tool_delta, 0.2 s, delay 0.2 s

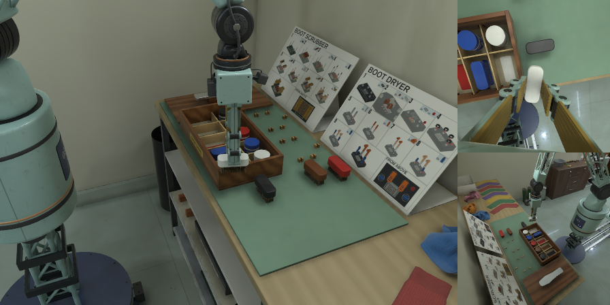R 14 571 840, 2 100 -5, 8 -5 -100, 33. Base. Camera 1525, 0 56 83, 100 0 0

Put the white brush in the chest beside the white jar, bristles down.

R506430497498500470467 B500500500
